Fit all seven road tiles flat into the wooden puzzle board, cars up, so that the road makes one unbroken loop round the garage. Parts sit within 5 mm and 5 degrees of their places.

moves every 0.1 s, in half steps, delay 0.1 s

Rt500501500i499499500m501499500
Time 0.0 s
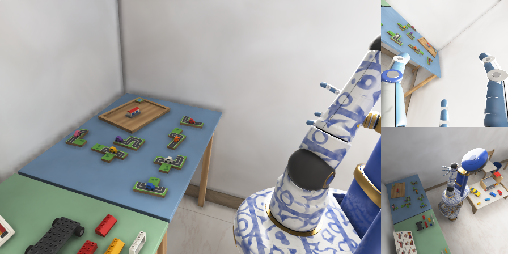C531 R623601460419507558552465578142t500418647i570541647m430541647e624535406

Rt500500499i497498500m503498500
Rt500509503i485492505m515492505
Rt500511503i485492504m515492504
Rt500511503i485492504m515492504
Rt500507501i485491502m515491502
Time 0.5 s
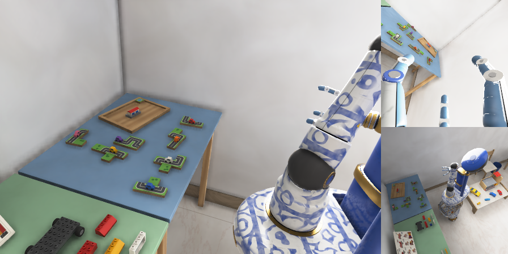C531 R623601460419507558552465578117t500429649i555532651m445532651e624535406

Rt500506501i485491502m515491502
Rt500506500i485491500m515491500
Rt500506500i485491499m515491499
Rt500506500i486492499m514491499
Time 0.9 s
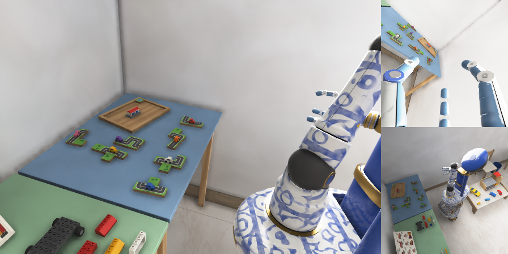C531 R623601460419507558552465578083t500437650i537521652m463521652e624535406

Rt500508499i486492497m514492497
Rt500508499i486492497m514492497
Rt500509499i487493497m513493497
Rt500509497i489494497m511494497
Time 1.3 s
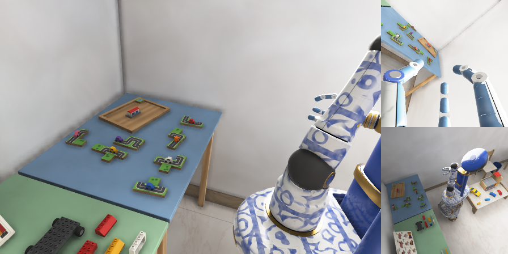C531 R623601460419507558552465578055t500446649i522513649m478513649e624535406

R500494500t500508498i491495498m509495498
R500482500e500482500
R500466500i497498499e501464501
R500452500e500452500
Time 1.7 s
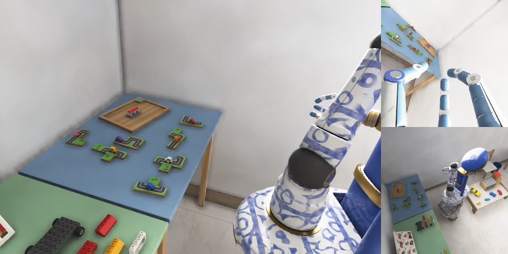C531 R623598460419507558552465578034t500455647i512507647m488507647e623534406

R500444500e494450497
R500446500e494452497
R500456500e500456500
R500460500e501458501
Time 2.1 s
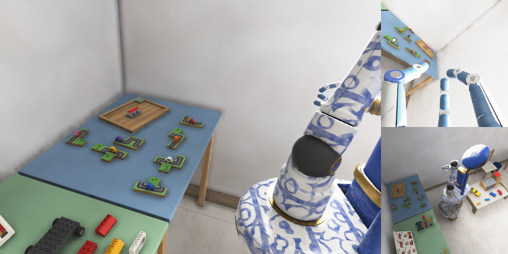C531 R623587460419507558552465578032t500455647i512507647m488507647e623523405

R500464500e504460502
R499476501e507470505
hold
hold
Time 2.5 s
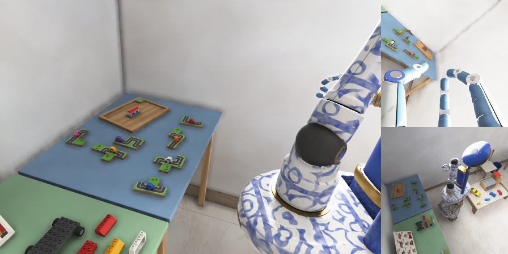C531 R623581460419507558552465578032t500455647i512507647m488507647e624515406

hold
hold
hold
R496502501499500499500
R488508505496500496500
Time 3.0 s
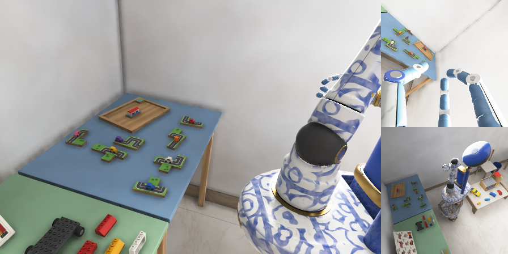C531 R623581460419507558552465578032t500455647i512507647m488507647e623515406

R471520516491500487500
R451532526484500477500
R429544535472502455500
R416552539462506437500
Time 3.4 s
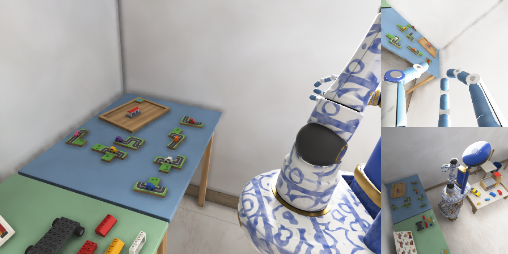C531 R617585463420518557549466580032t500455647i512507647m488507647e619513406

R405554538457508423500
R402556535456510416500
R401554531461512416500
R401554528471514424500
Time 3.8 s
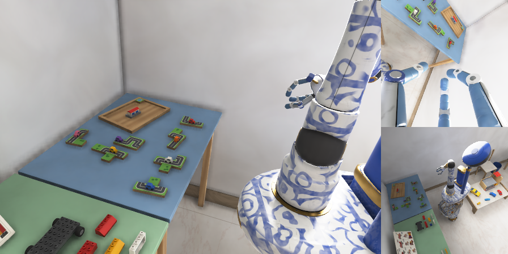C531 R597601472450574544534470589032t500455647i512507647m489507647e591503389

R404550526481512438500
R407548523489510453500
R404550520496506469500
R394556518501504483500
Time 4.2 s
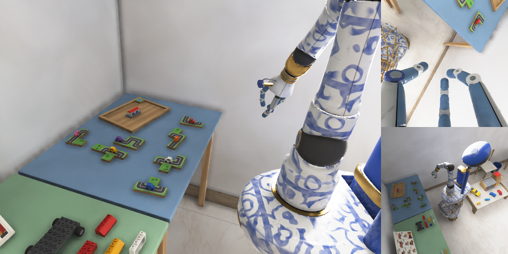C531 R581611476485592536529470591032t500455647i512507647m489507647e587503389

R389562512504502502500
R388564505506498519500e494516573
R388566499506496530500e506522581
R390568495504494537500
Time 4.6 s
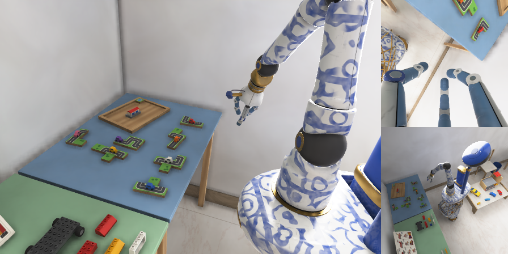C531 R556625479484591538530467590032t500455647i512507647m489507647e585507408

R387568492498492540500
R387566489491492538500
R387564484486492532500
R386566480482492525500
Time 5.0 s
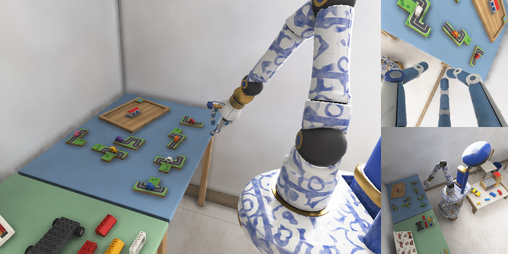C531 R531638477460585534533478592032t500455647i512507647m489507647e588518430

R386566474479492516500
R388566470477494505500
R399560467479496498500
R416552468483498494500
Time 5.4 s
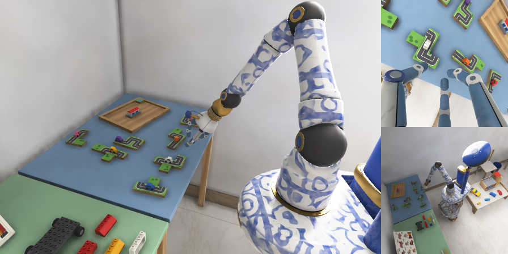C531 R508652472452585520529495595032t500455647i512507647m489507647e575530443

R444534478489498494500
R469518487
R489506494499500499500
R497502497
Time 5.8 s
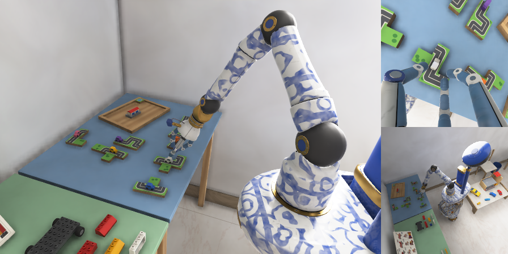C531 R498658468455588513528500596032t500455647i512507647m489507647e566534443

hold
hold
R494508503t500501499i499500500m502499499
R490520504t500505499i496498500m505497499
